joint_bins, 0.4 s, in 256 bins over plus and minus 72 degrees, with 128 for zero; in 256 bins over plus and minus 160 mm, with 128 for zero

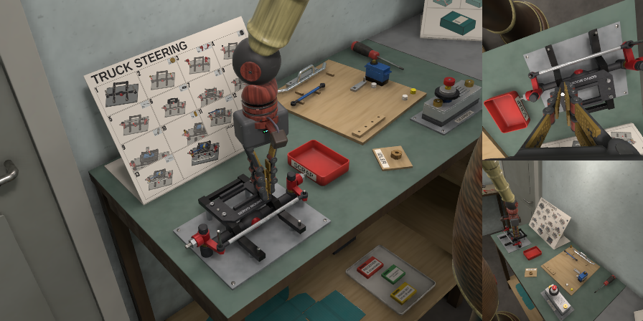R joints -40 26 41 87 -1 25 50, 446 341 957, 0 -1 -100, 17 98 -1, 8. Torso joints 415. Base. Camera -200 773 1621, 68 -40 -61, -55 -83 -7

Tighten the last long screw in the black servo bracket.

129 128 128 129 128 127 81 24 128 128 128 128
